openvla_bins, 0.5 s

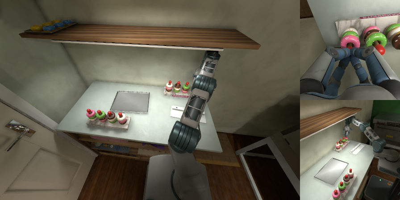R 407 -153 869, 7 51 86, -53 -71 46, 3, tips 0 -10 159, 12 0 159, 0 12 158, -12 0 159. Base. Camera 707, 0 -66 -75

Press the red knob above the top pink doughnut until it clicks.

128 132 133 128 128 128 0 128 131 125 124 128 125 128 123 125 133 128 125 128 128 128
